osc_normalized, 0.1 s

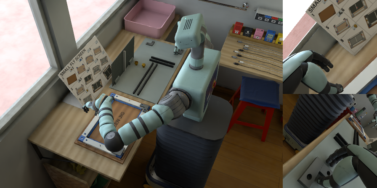R 292 -600 20, 0 0 -100, -1 100 0, 35, tips 13 15 104, 17 62 106, 3 64 105. L 520 252 128, 10 0 -99, -99 0 -10, 42, tips 12 -12 105, 18 -66 105, 3 -66 105. Base. Camera -156 1004 1384, 28 -60 -75, -90 -43 0

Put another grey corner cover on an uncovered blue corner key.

[0.000, -0.002, -0.001, 0.000, 0.000, 0.000, 0.12, 0.000, 0.000, 0.000, -0.005, 0.007, 0.004, 0.000, 0.000, 0.000, 0.000, 0.000, 0.000, 0.000, 0.000, 0.000, -0.04, 0.000, 0.000, 0.000, 0.000, 0.000, 0.000, 0.000, 0.000, 0.000, 0.000, 0.000, 0.000]
